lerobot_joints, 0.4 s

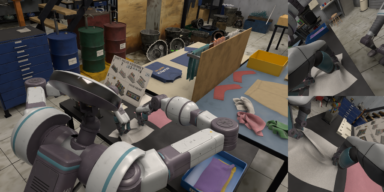R joints 128 33 -102 103 97 -42 -12, 703 71 21, 1 0 -100, 20 98 0, 0, tips 21 49 153, 32 62 155, 5 61 153. L joints 114 60 -83 126 108 -62 -42, 529 113 53, -1 0 -100, 21 98 0, 0, tips 21 -46 154, 29 -65 155, 4 -64 155. Torso joints 291. Base. Camera -274 -463 941, 74 40 -53, 50 -86 5
{"right_j1.pos": 128.0, "right_j2.pos": 32.8, "right_j3.pos": -102.0, "right_j4.pos": 103.0, "right_j5.pos": 96.7, "right_j6.pos": -42.4, "right_j7.pos": -12.3, "right_grip.pos": 0, "right_thumb_x.pos": 20.8, "right_thumb_y.pos": 48.8, "right_thumb_z.pos": 153.1, "right_index_x.pos": 31.8, "right_index_y.pos": 62.5, "right_index_z.pos": 154.9, "right_middle_x.pos": 4.7, "right_middle_y.pos": 61.0, "right_middle_z.pos": 153.3, "left_j1.pos": 114.3, "left_j2.pos": 60.0, "left_j3.pos": -82.8, "left_j4.pos": 126.1, "left_j5.pos": 108.2, "left_j6.pos": -62.5, "left_j7.pos": -41.9, "left_grip.pos": 0, "left_thumb_x.pos": 20.9, "left_thumb_y.pos": -46.4, "left_thumb_z.pos": 153.7, "left_index_x.pos": 29.0, "left_index_y.pos": -65.3, "left_index_z.pos": 155.4, "left_middle_x.pos": 4.4, "left_middle_y.pos": -64.1, "left_middle_z.pos": 154.6, "t1.pos": 290.6, "forward.pos": 0.0, "left.pos": 0.0, "turn_left.pos": 0.0}

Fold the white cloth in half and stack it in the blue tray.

{"right_j1.pos": 127.8, "right_j2.pos": 32.8, "right_j3.pos": -102.2, "right_j4.pos": 102.9, "right_j5.pos": 96.5, "right_j6.pos": -42.3, "right_j7.pos": -12.4, "right_grip.pos": 63, "right_thumb_x.pos": 21.7, "right_thumb_y.pos": 5.2, "right_thumb_z.pos": 151.6, "right_index_x.pos": 28.7, "right_index_y.pos": 108.9, "right_index_z.pos": 152.5, "right_middle_x.pos": 6.0, "right_middle_y.pos": 100.8, "right_middle_z.pos": 153.7, "left_j1.pos": 114.3, "left_j2.pos": 60.1, "left_j3.pos": -82.8, "left_j4.pos": 126.1, "left_j5.pos": 108.2, "left_j6.pos": -62.5, "left_j7.pos": -41.9, "left_grip.pos": 0, "left_thumb_x.pos": 25.3, "left_thumb_y.pos": -82.1, "left_thumb_z.pos": 137.9, "left_index_x.pos": 28.6, "left_index_y.pos": -40.4, "left_index_z.pos": 144.1, "left_middle_x.pos": 6.4, "left_middle_y.pos": -52.0, "left_middle_z.pos": 148.5, "t1.pos": 290.5, "forward.pos": 0.0, "left.pos": -0.1, "turn_left.pos": 0.0}
